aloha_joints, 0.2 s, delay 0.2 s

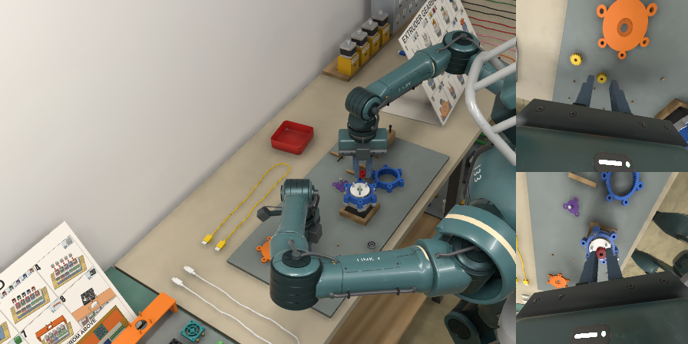R joints 101 14 -92 94 -79 90 -46, 421 8 142, 0 -1 -100, -81 -58 1, 16. L joints 106 54 -117 111 -85 74 -110, 424 243 49, -1 0 -100, 26 -97 0, 29. Torso joints 377. Base. Camera -209 940 1193, 54 -50 -68, -74 -66 -10
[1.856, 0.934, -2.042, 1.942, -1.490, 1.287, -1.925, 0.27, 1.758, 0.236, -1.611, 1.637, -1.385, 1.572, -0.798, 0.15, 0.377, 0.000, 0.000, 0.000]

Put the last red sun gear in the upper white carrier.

[1.855, 0.936, -2.042, 1.943, -1.490, 1.287, -1.926, 0.27, 1.728, 0.198, -1.632, 1.624, -1.416, 1.536, -0.754, 0.00, 0.378, 0.000, 0.000, 0.000]
